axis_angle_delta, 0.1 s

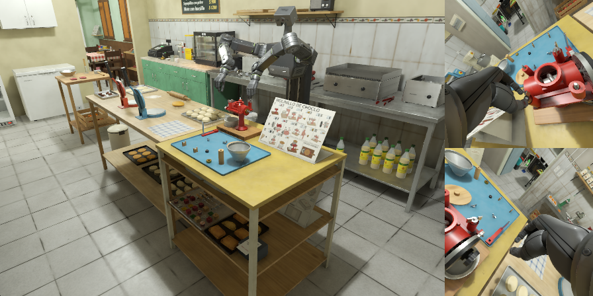R 568 -119 277, 0 1 -100, 99 17 0, 5, tips 13 27 105, 13 52 105, 6 37 62, -8 34 55, -18 33 50. L 470 72 245, -1 0 -100, -92 -40 1, 5, tips 13 -26 104, 13 -52 105, 5 -37 63, -8 -34 56, -18 -33 50. Base. Camera 1752 1483 765, -54 -73 -42, -80 60 -3

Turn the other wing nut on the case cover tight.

right position: 0.0 0.0 0.0; rotation: -0.95 -0.25 0.17 0.1; gripper: 0.5; thumb: 0.0 0.0 0.0; index: 0.0 0.0 0.0; middle: 0.0 0.0 0.0; ring: 0.0 0.0 0.1; little: 0.0 0.0 0.0
left position: 0.0 -0.1 -0.8; rotation: 0.04 -0.11 0.99 4.0; gripper: 0.6; thumb: 0.0 0.0 0.0; index: 0.0 -0.1 0.1; middle: 0.0 0.0 0.0; ring: 0.0 0.0 0.0; little: -0.1 0.0 0.0
base: 0.0 0.0 0.0
